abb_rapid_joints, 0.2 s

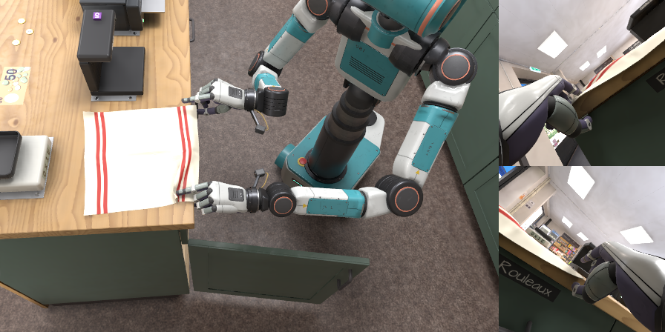R joints 19 22 -26 131 -64 -91 54, 511 -290 859, 54 -62 -57, 37 -44 82, 18, tips 15 30 122, 21 95 122, 6 32 96, -9 29 92, -21 31 87. L joints 62 18 -60 79 11 -5 40, 714 -111 831, 57 -59 -57, -40 41 -82, 17, tips 15 -30 121, 21 -96 121, 5 -29 74, -8 -26 70, -18 -29 63. Torso joints 241. Camera 1000 205 1769, -43 -25 -87, -64 77 9
T_ROB_R: MoveAbsJ [18.7,21.6,-26.5,131.4,-64.3,-90.7,54.4], vmax, fine, tool0;
T_ROB_R: g_MoveTo 18.2;
T_ROB_R: Set_thumb [15.0,30.3,121.7];
T_ROB_R: Set_index [21.0,94.9,121.6];
T_ROB_R: Set_middle [5.9,32.2,96.3];
T_ROB_R: Set_ring [-9.2,29.5,91.8];
T_ROB_R: Set_little [-21.1,30.5,86.6];
T_ROB_L: MoveAbsJ [62.0,18.2,-60.2,78.9,11.4,-5.0,39.9], vmax, fine, tool0;
T_ROB_L: g_MoveTo 17.2;
T_ROB_L: Set_thumb [14.8,-30.1,121.5];
T_ROB_L: Set_index [21.0,-95.6,121.4];
T_ROB_L: Set_middle [5.1,-28.9,74.5];
T_ROB_L: Set_ring [-7.7,-26.4,69.9];
T_ROB_L: Set_little [-17.5,-29.3,63.2];
Set_torso [241.0];

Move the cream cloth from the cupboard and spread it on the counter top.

T_ROB_R: MoveAbsJ [19.4,21.9,-25.5,131.0,-63.0,-90.1,54.2], vmax, fine, tool0;
T_ROB_R: g_MoveTo 18.6;
T_ROB_R: Set_thumb [14.8,30.0,122.1];
T_ROB_R: Set_index [21.8,94.4,121.7];
T_ROB_R: Set_middle [5.9,32.1,96.2];
T_ROB_R: Set_ring [-8.5,28.7,91.6];
T_ROB_R: Set_little [-21.8,30.7,87.0];
T_ROB_L: MoveAbsJ [62.9,18.9,-60.3,80.4,12.1,-6.5,40.2], vmax, fine, tool0;
T_ROB_L: g_MoveTo 16.5;
T_ROB_L: Set_thumb [15.0,-30.8,122.1];
T_ROB_L: Set_index [21.0,-95.0,121.4];
T_ROB_L: Set_middle [5.2,-28.9,74.3];
T_ROB_L: Set_ring [-8.0,-26.2,69.0];
T_ROB_L: Set_little [-16.7,-29.0,64.9];
